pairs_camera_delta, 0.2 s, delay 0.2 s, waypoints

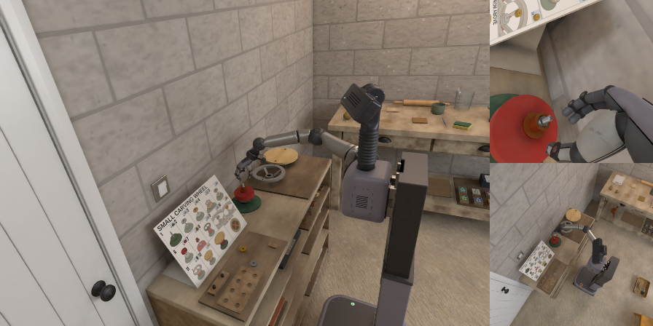R -2 79 1601, 9 88 46, -98 16 -13, 35, tips 13 15 104, 20 63 105, 5 63 105, -9 34 53. Base. Camera 976, -11 -88 -47

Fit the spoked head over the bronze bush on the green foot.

position x=+3 y=-7 z=+1 rotation rx=+0.0 ry=+0.1 rz=-0.1 grip=+1 thumb thumb_x=-1 thumb_y=-1 thumb_z=+0 index index_x=+0 index_y=+1 index_z=+0 middle middle_x=+0 middle_y=+0 middle_z=+0 ring ring_x=+0 ring_y=+0 ring_z=+2 | base forward=+0 left=+0 turn_left=+0.0
